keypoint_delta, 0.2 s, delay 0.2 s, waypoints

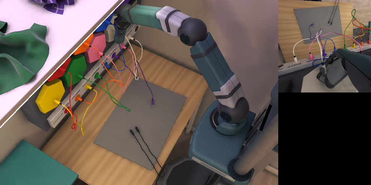R -92 1049 1061, -22 59 78, -15 77 -62, 0, tips 24 36 107, 19 57 108, 7 45 63. Base. Camera 1493, 1 83 55, 100 -1 0

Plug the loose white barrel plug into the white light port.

R500501500501495503499502497t496502497i500500497m500499506 B500500500
